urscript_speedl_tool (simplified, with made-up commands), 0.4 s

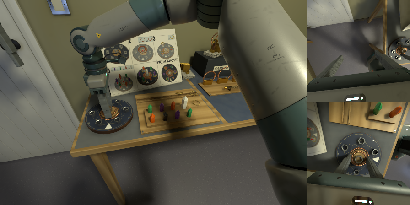R -183 341 389, 0 100 0, 21 0 -98, 59. L -518 156 398, 0 100 0, 98 0 21, 128. Base. Head -12 38. Camera 370, 0 62 79, 100 0 0

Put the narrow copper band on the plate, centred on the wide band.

right: speedl(in_tool([0.000, 0.001, 0.001, 0.00, 0.01, 0.00]), a=5)
right: rq_move(107)
left: speedl(in_tool([0.000, 0.000, 0.000, 0.00, 0.00, 0.00]), a=5)
left: rq_move(0)
set_base([0.000, 0.000, 0.000])
set_head([0.00, 0.00])
